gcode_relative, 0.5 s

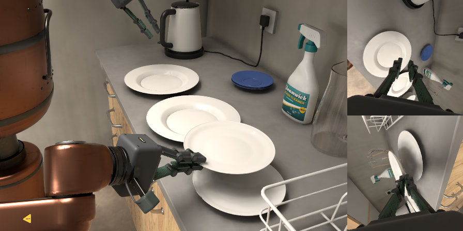R 435 -461 81, 88 26 -39, -38 -10 -92, 4. L 535 148 185, 51 -29 -81, 70 -40 59, 22. Camera 209 -935 495, 31 81 -50, 94 -35 0

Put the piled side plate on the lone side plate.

T1 G91 G1 X0.4 Y-28.2 Z-37.5 A-0.6 B2.8 C-3.6 S0.5
T2 G91 G1 X0.0 Y-0.1 Z0.0
